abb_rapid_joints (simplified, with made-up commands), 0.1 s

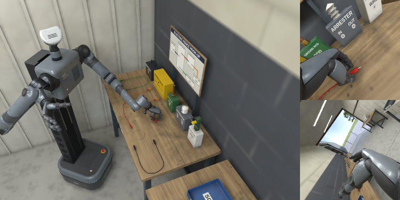R joints -27 64 69 138 -143 68 -35, 442 -463 1460, 99 6 14, 8 -98 -16, 96, tips 17 -13 122, 29 106 123, 6 107 125, -18 107 121. L joints 35 15 -36 62 -1 -69 74, 687 166 882, -1 -4 -100, -84 -54 3, 23, tips 16 -27 124, 25 -66 124, 6 -67 124, -13 -40 67. Torso joints 782. Base. Camera 1094 -1032 2246, -26 69 -68, 94 35 -1
T_ROB_R: MoveAbsJ [-26.8,63.6,68.6,138.0,-142.5,67.6,-35.0], v10, fine, tool0;
T_ROB_R: g_MoveTo 96.0;
T_ROB_R: Set_thumb [16.8,-12.7,121.9];
T_ROB_R: Set_index [29.1,106.0,123.5];
T_ROB_R: Set_middle [5.6,107.0,124.6];
T_ROB_R: Set_ring [-18.0,106.8,121.1];
T_ROB_L: MoveAbsJ [35.3,14.5,-36.1,61.9,-0.6,-68.8,73.6], v10, fine, tool0;
T_ROB_L: g_MoveTo 22.8;
T_ROB_L: Set_thumb [16.4,-27.0,123.8];
T_ROB_L: Set_index [25.3,-66.1,124.4];
T_ROB_L: Set_middle [5.6,-66.6,124.1];
T_ROB_L: Set_ring [-13.1,-40.2,66.8];
Set_torso [782.1];
Set_base [0.0,0.0,0.0];

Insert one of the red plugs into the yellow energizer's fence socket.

T_ROB_L: MoveAbsJ [35.4,14.3,-36.3,61.2,-0.8,-68.2,73.9], v30, fine, tool0;
T_ROB_L: g_MoveTo 23.0;
T_ROB_L: Set_thumb [16.5,-26.9,123.8];
T_ROB_L: Set_index [24.9,-66.3,124.5];
T_ROB_L: Set_middle [5.6,-66.7,124.1];
T_ROB_L: Set_ring [-13.1,-40.2,66.9];
